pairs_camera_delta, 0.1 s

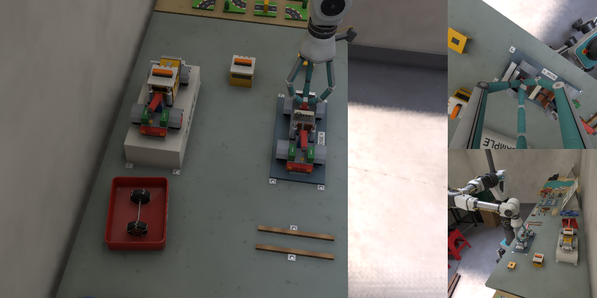R 193 -118 1301, -5 63 77, -11 76 -64, 8, tips 0 -10 198, 10 4 198, -10 3 198. Camera 1016, 3 -61 -79

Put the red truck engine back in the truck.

position x=+0 y=+0 z=-2 grip=+1 thumb thumb_x=+0 thumb_y=-1 thumb_z=-1 index index_x=+1 index_y=+1 index_z=-1 middle middle_x=-1 middle_y=+1 middle_z=-1
